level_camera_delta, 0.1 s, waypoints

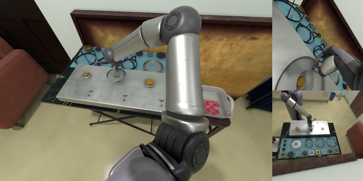R -116 470 492, -1 100 1, 3 -1 100, 0, tips 14 34 91, 16 45 92, 6 38 53, -8 36 47. Base. Head -40 55. Camera 1293, 0 82 57, 100 0 0

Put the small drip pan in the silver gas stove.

R500526500502500500501t504519485i505481484m500500501r500499501 B500500500 E501500
